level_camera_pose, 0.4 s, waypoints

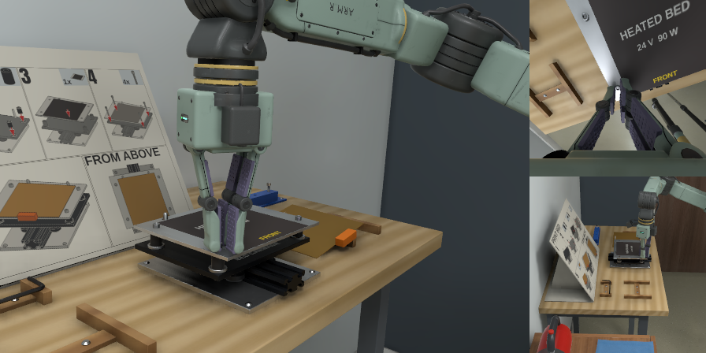R -38 175 519, 0 100 0, 88 0 48, 6. Base. Camera 259, 1 21 98, 100 -5 0
R491544380500600500588500548006 B500500500

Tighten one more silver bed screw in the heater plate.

R491544380500600500589500545021
